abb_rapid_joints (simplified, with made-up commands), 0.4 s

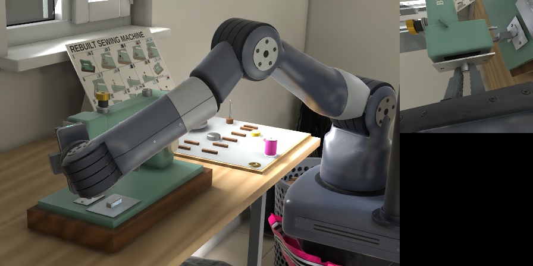R joints -66 72 41 -72 102 -164, 483 431 174, 72 -67 -19, -26 0 -97, 15. Torso joints 513. Base. Camera -222 1313 558, 43 -85 -29, -89 -46 4
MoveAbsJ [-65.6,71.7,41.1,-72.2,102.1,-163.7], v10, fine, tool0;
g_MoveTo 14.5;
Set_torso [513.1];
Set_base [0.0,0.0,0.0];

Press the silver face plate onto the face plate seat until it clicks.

MoveAbsJ [-65.3,70.4,43.6,-72.0,101.6,-162.5], v30, fine, tool0;
g_MoveTo 0.4;
Set_base [0.2,0.0,0.0];
